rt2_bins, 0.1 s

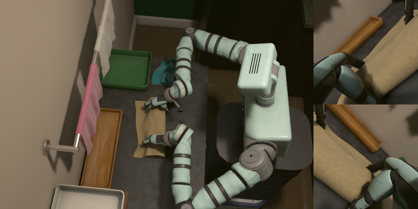R 485 -53 22, 4 9 -99, 100 5 5, 81, tips 13 -10 103, 18 89 104, 3 90 105. L 474 107 21, 6 -8 -100, -100 -5 -5, 81, tips 13 10 103, 18 -89 104, 3 -90 105. Base. Camera 439 671 1471, 3 -46 -89, -100 -9 2

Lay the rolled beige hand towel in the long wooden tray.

0 128 128 127 128 128 128 0 128 128 128 128 128 128 128 128 128 128 129 127 128 128 128 0 128 128 128 128 128 128 128 128 128 128 128 128
